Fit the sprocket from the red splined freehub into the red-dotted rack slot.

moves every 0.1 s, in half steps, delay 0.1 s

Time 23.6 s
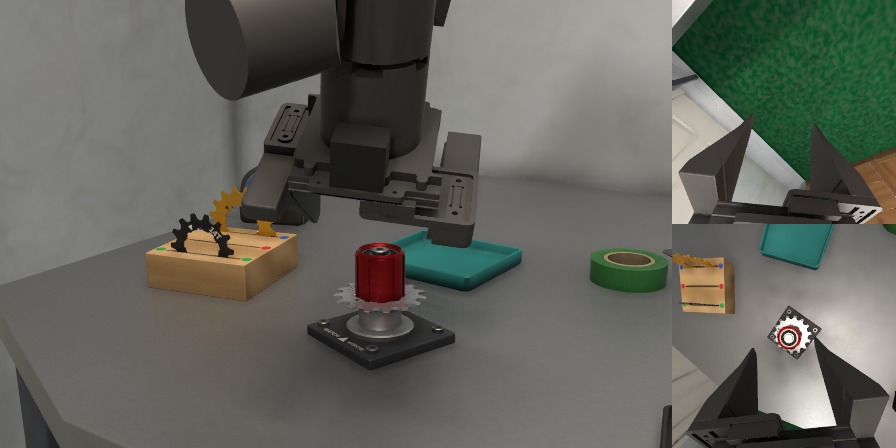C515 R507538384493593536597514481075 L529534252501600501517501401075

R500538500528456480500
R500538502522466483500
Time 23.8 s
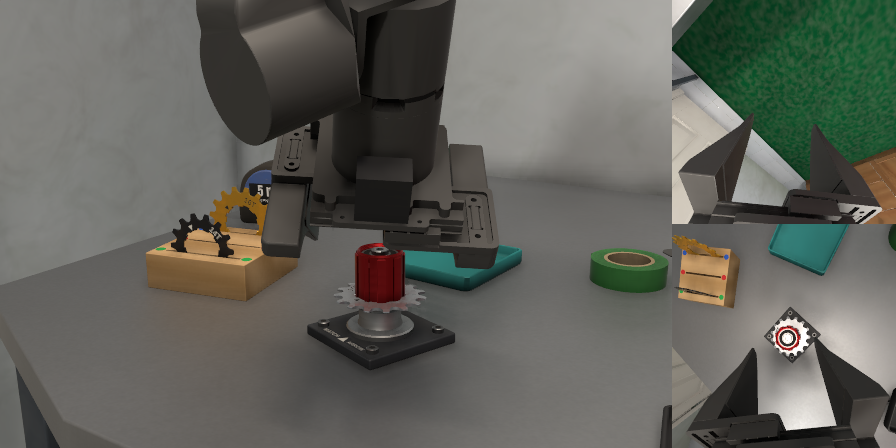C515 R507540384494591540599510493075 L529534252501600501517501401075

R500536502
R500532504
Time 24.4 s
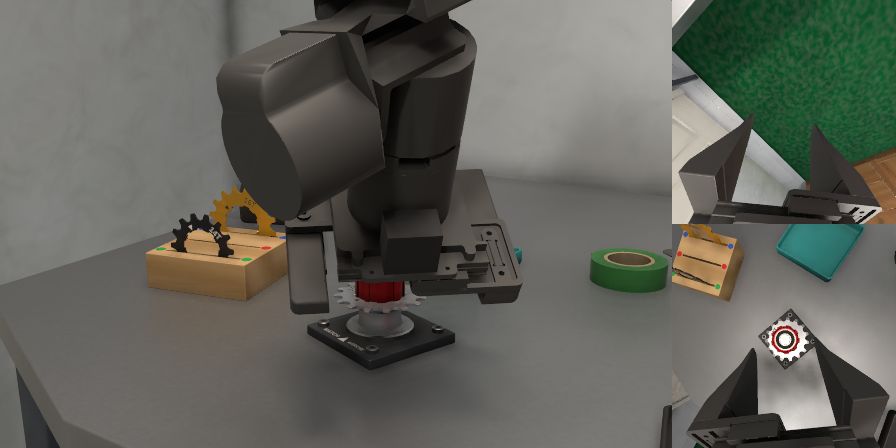C515 R508544384494589546600505504075 L529534252501600501517501401075

hold
R501524494500500500500
R507542489496504499500
R508554487
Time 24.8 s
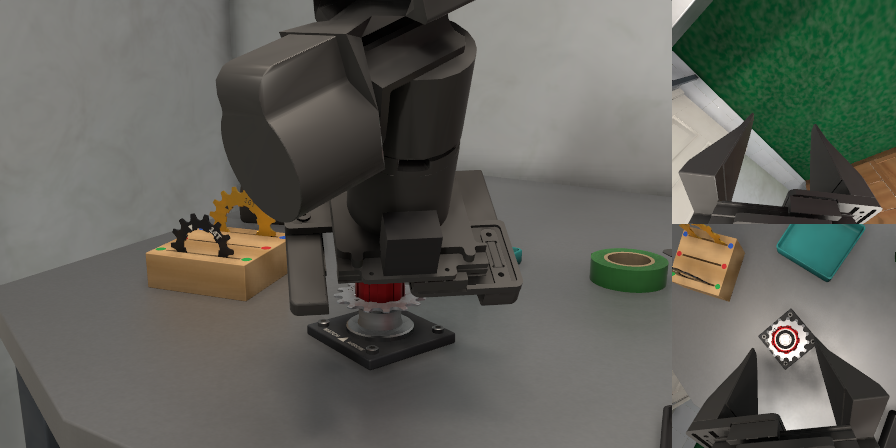C515 R508545384494589546600505504075 L529534252501600501517501401075

R513558490
R513558490
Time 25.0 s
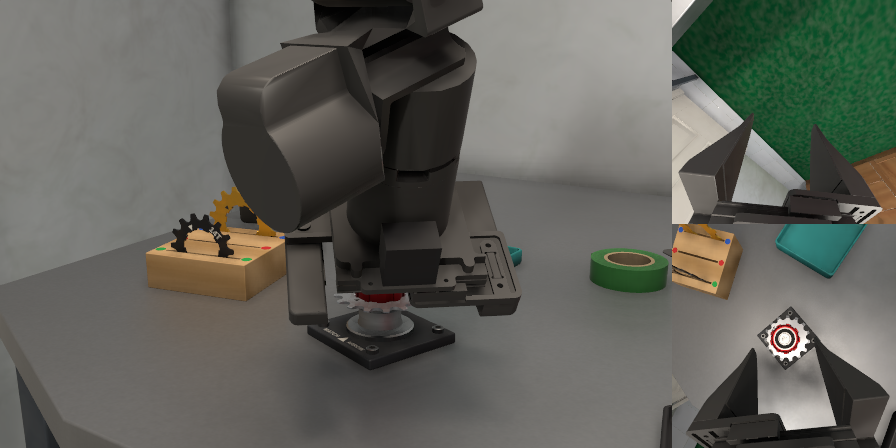C515 R508547383494589545600505503075 L529534252501600501517501401075

R513550494500502496500
R509542495
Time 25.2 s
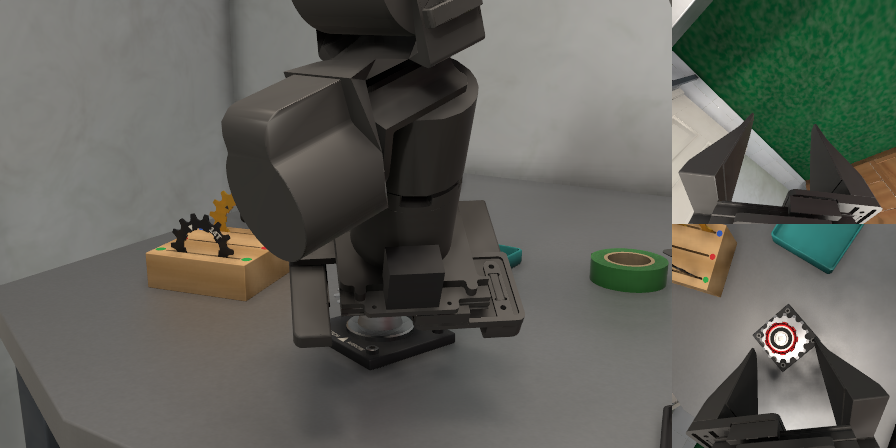C515 R509550383495589545600505503075 L529534252501600501517501401075

R510534497
hold
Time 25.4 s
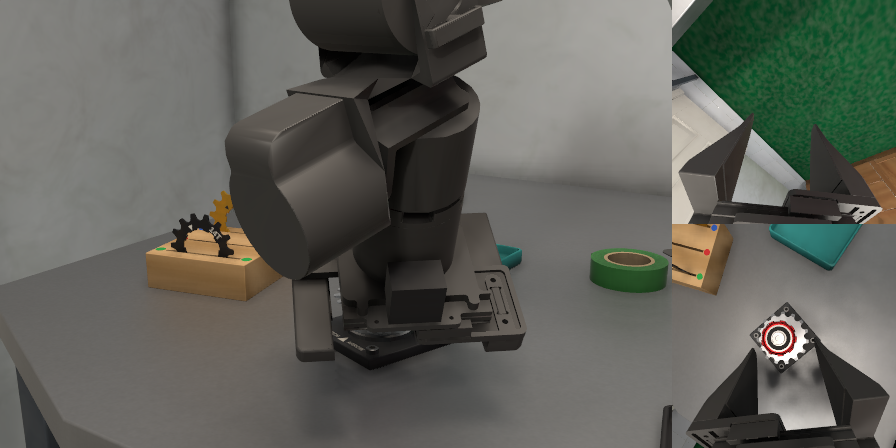C515 R509552383495589545600505503075 L529534252501600501517501401075

hold
R506514499
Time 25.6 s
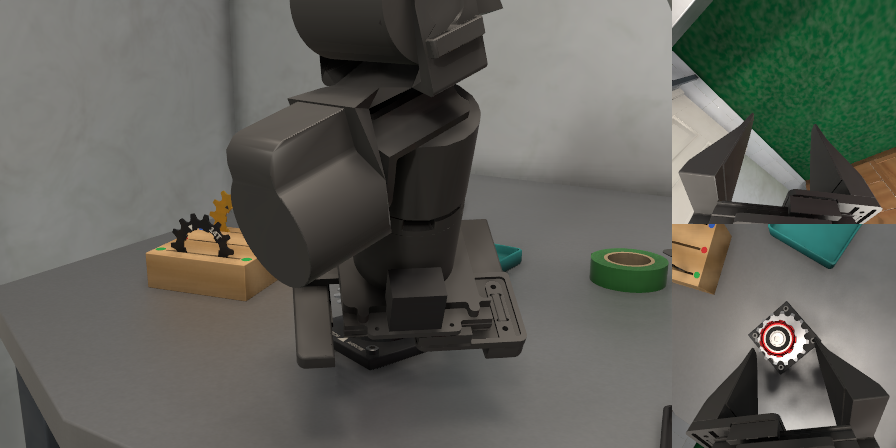C515 R509553383495589545600505503075 L529534252501600501517501401075

R504508500
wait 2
R504508500502500498481
hold
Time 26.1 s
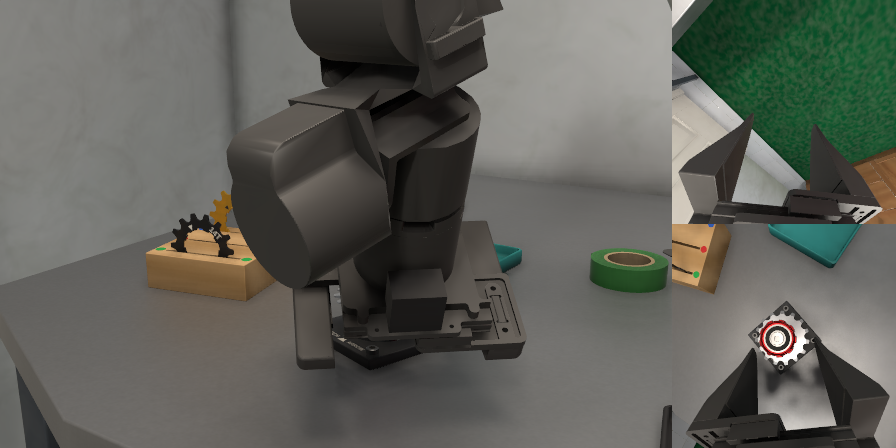C515 R509553383495589545600505502075 L529534252501600501517501401075

hold
hold
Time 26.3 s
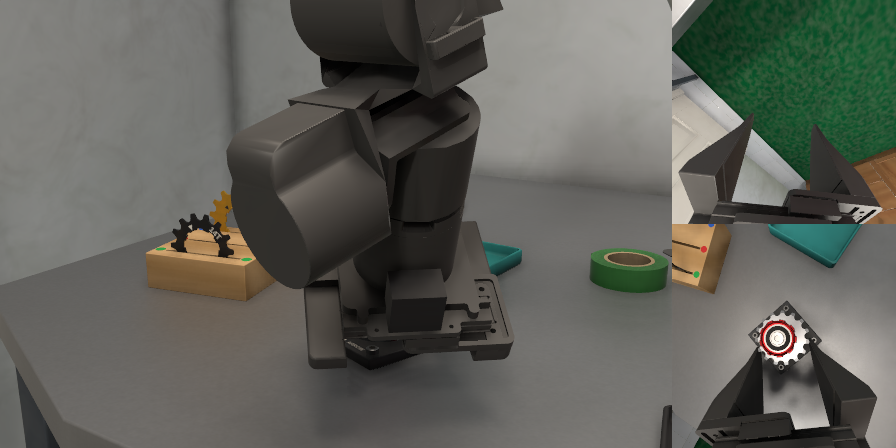C515 R509553383494589545600505502061 L529534252501600501517501401075

R504504500
R504488498498502500500
R501470496496502502490
R503458496
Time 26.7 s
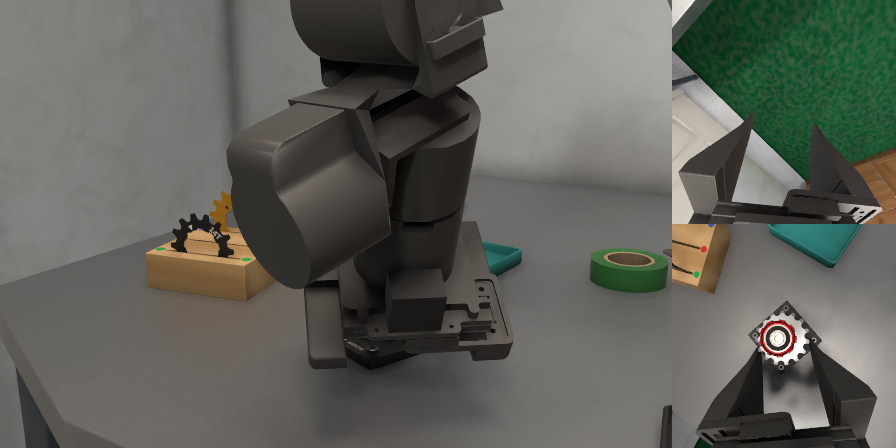C515 R509552383494589545600505502061 L529534252501600501517501401075

R503448496
R506440497
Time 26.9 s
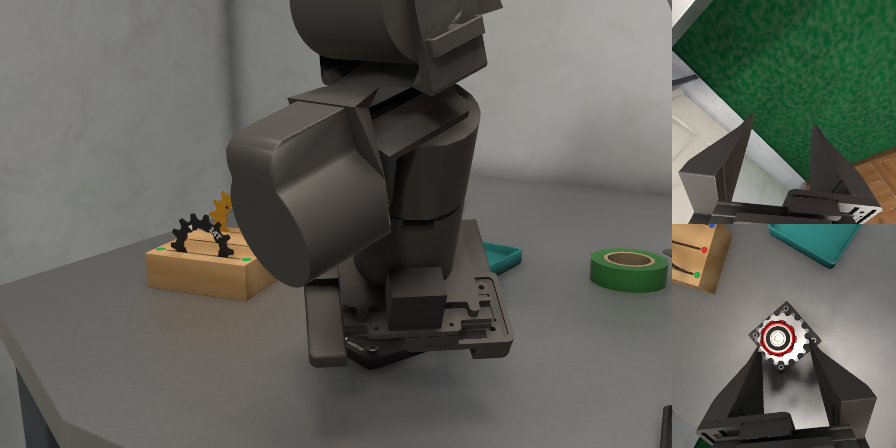C515 R509552383495589545600505502061 L529534252501600501517501401075

R506436497
R506436497
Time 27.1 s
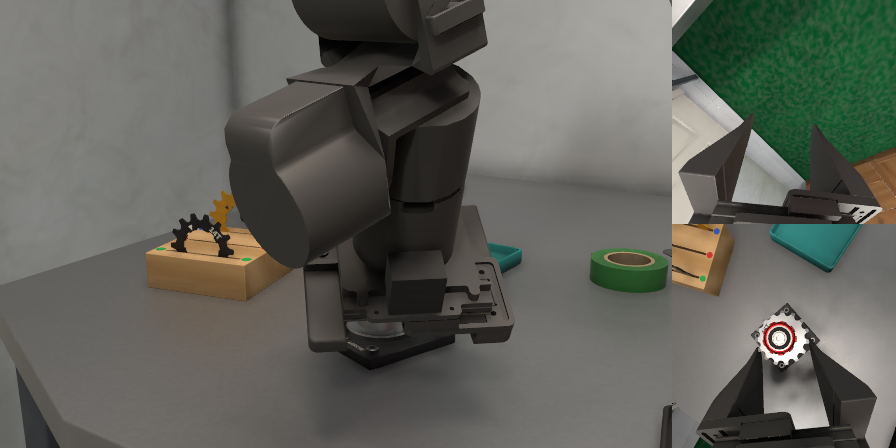C515 R509549383494589545600505502061 L529534252501600501517501401075

R506436499
R504440498496500502500
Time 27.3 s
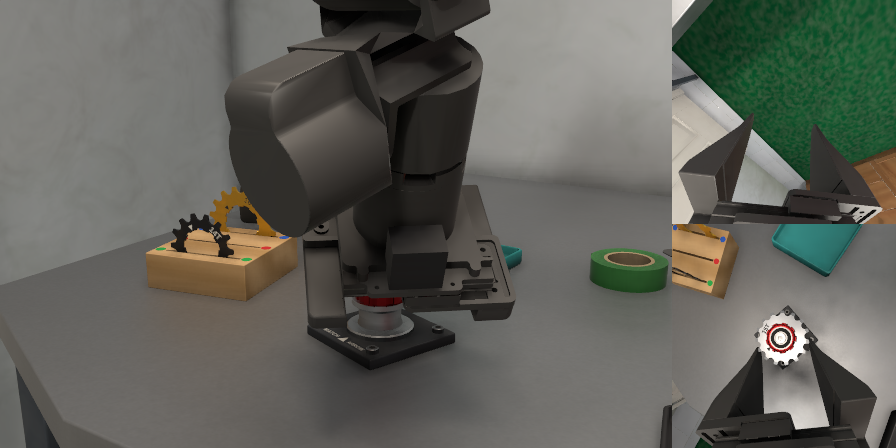C515 R509546383494589544600505502061 L529534252501600501517501401075

R501446496497500504500
R501456494
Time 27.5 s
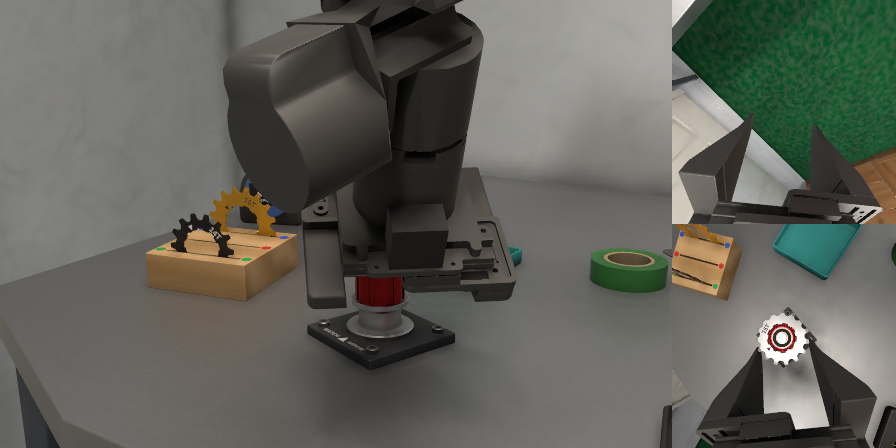C515 R509543383494589544600505502061 L529534252501600501517501401075

hold
hold
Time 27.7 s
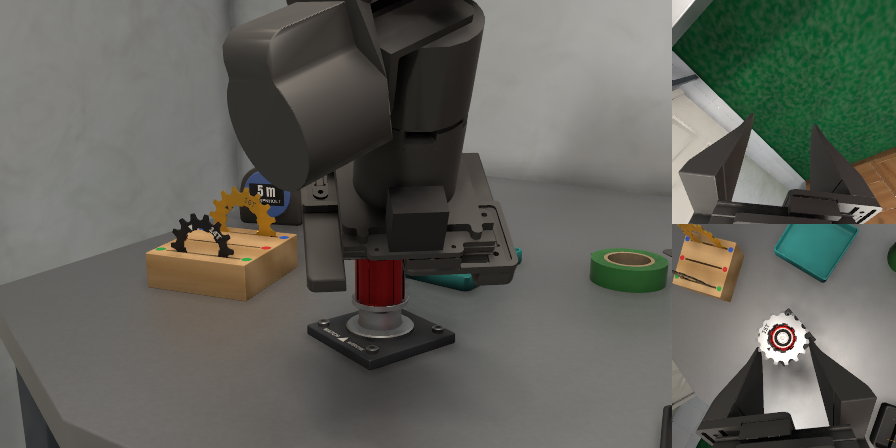C515 R509541383494589544600506502061 L529534252501600501517501401075

hold
R491478493480504502500
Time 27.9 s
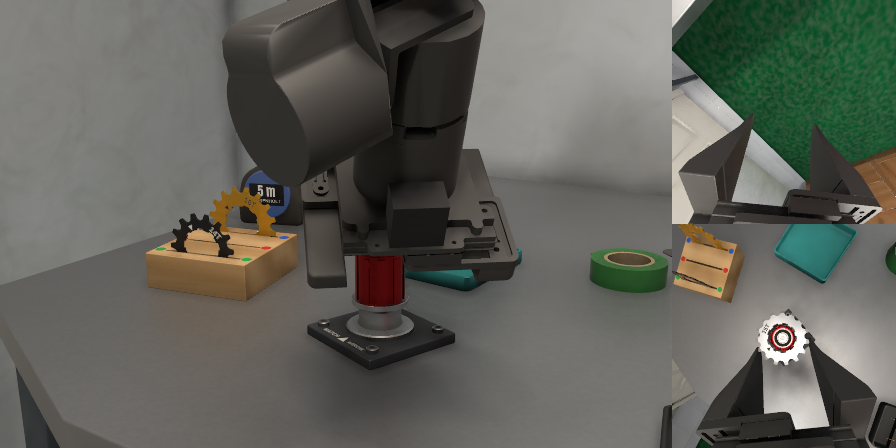C515 R509541383494589544600505502061 L529534252501600501517501401075

R481476492464508500500
R471468498450512502500
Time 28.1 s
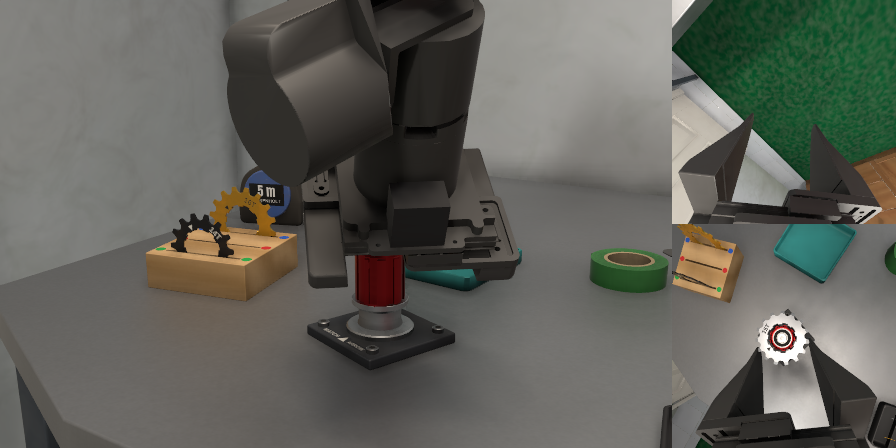C515 R509541383495590543600505502061 L529534252501600501517501401075

R464458502440514503500
R459450507436516506500
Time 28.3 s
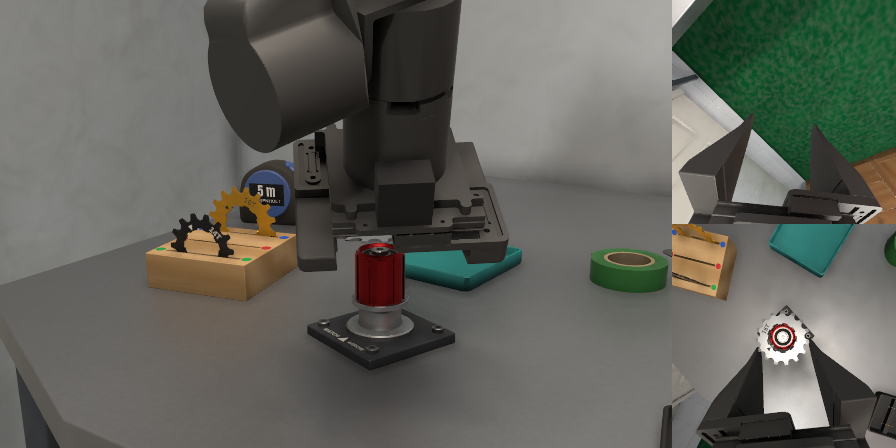C515 R508540384498594535600503497061 L529534252501600501517501401075

R457448507435514508500
R457450507437512510500
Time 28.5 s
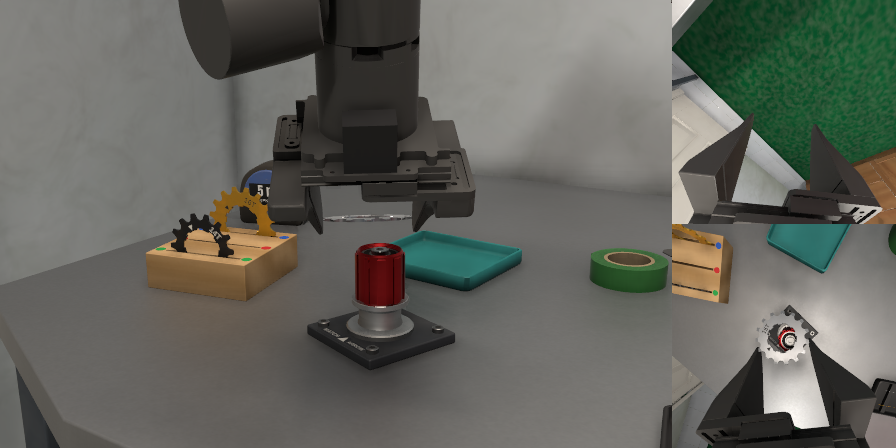C515 R505537387499598522600503491061 L529534252501600501517501401075

R455452512437512510500
R454452516437510512500
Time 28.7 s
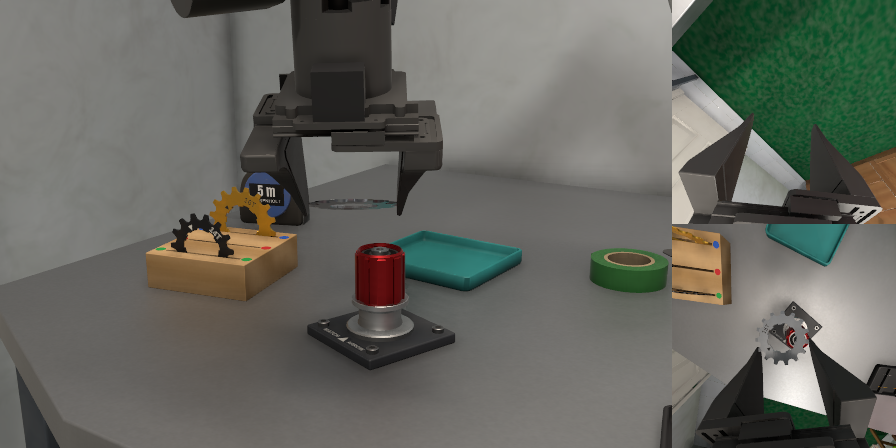C515 R502535389498600509599503485061 L529534252501600501517501401075

R450450520437510516500
R447450525438510518500
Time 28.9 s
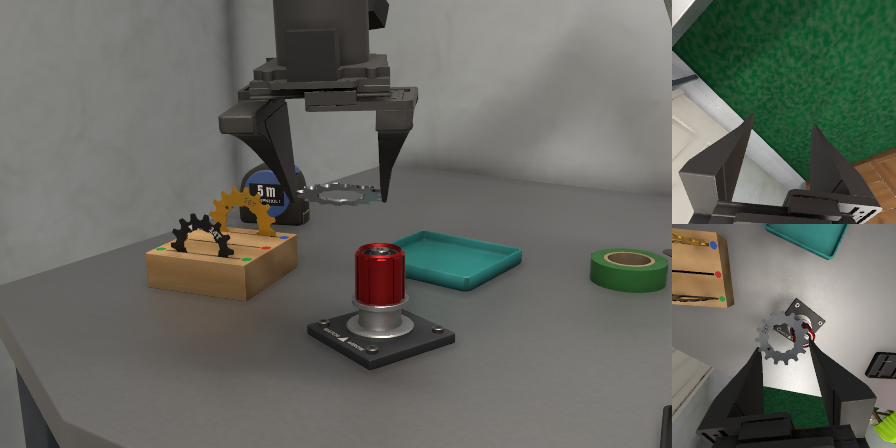C515 R499533392497600496598502480061 L529534252501600501517501401075

R445450529438508522500
R437464530438508520500
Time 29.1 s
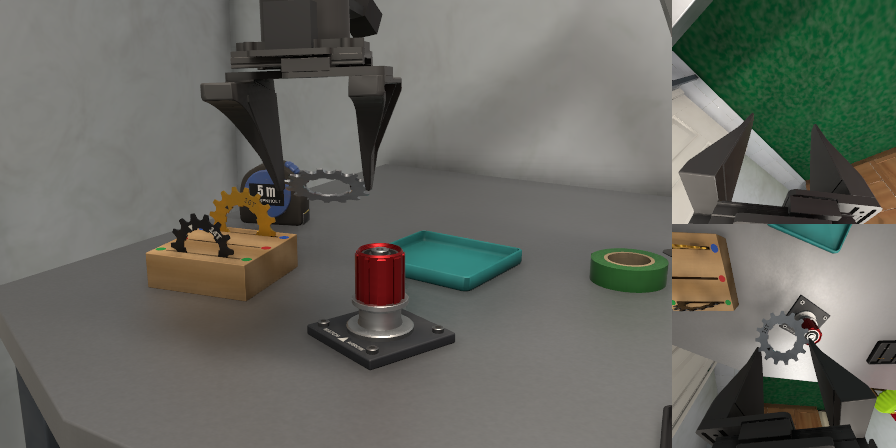C515 R496531395495599484597501475061 L529534252501600501517501401075

R436476532440508520500
R436478532440506522500
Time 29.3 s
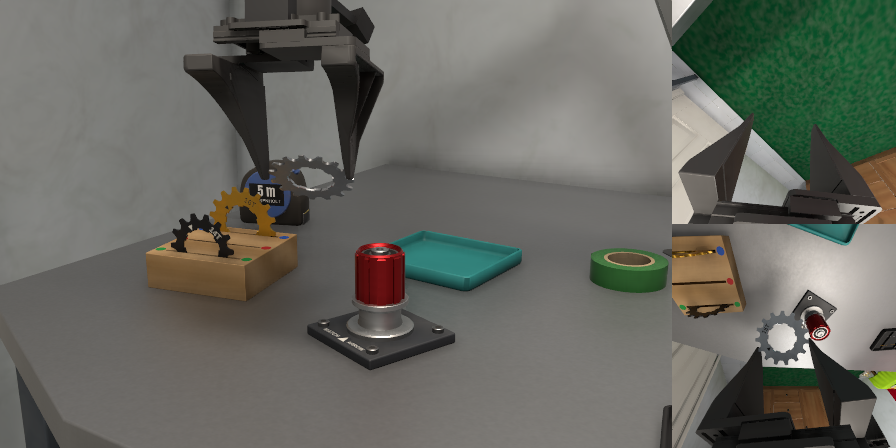C515 R493530399491595471596500471061 L529534252501600501517501401075

R436476534440504524500
R436480536441502526500
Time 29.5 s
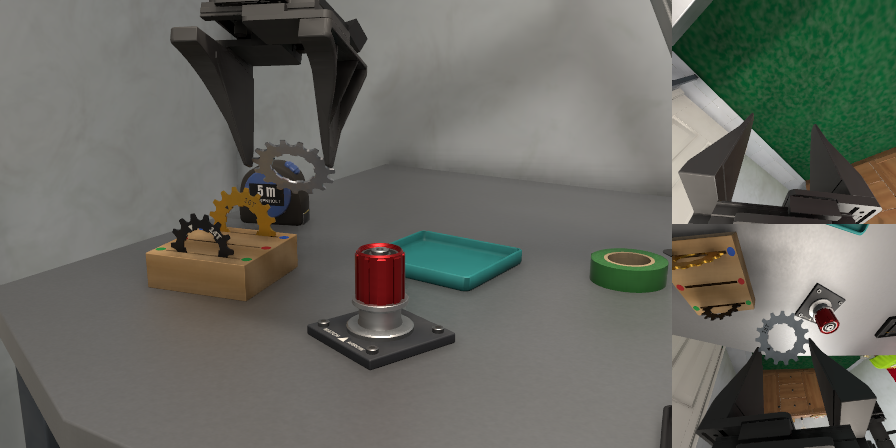C515 R489528404486591460594501467061 L529534252501600501517501401075

R434484538439502528500
R436484540439502530500
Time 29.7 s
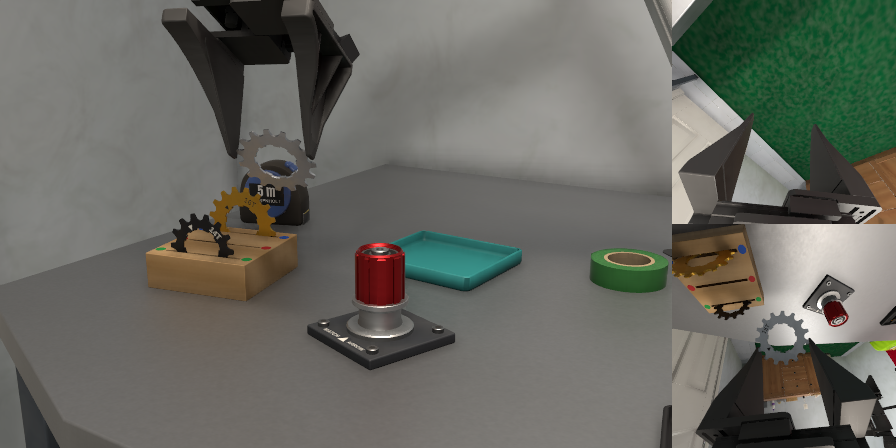C515 R486527408481584450594500465061 L529534252501600501517501401075

R438484540439502532500
R446488537441502532500
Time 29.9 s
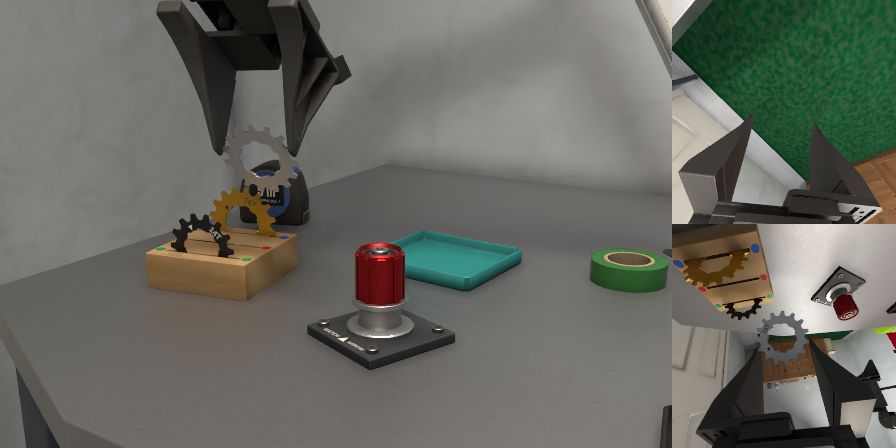C515 R482527412476576440593500462061 L529534252501600501517501401075

R456496534443502531500
R465502529449502527500
